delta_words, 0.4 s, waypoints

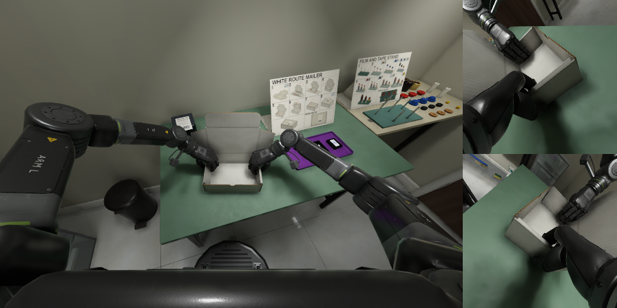R 122 617 378, -4 100 -1, -99 -4 -12, 6, tips 15 35 124, 23 57 124, 5 55 125, -13 53 121, -28 54 109. L -108 618 394, 3 100 0, -100 3 8, 13, tips 14 -34 123, 20 -62 125, 5 -61 124, -12 -60 121, -27 -61 109. Base. Head 0 52. Camera 644, 0 79 62, 100 0 0

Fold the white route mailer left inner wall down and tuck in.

R left 1 up 52 open 8t500496499i500505500m500506500r500507500l500508500 L right 1 down 5 away 1 tipaway 0 close 13t505472489i500519492m500505498r500502499l498501500 B500500500 E501500
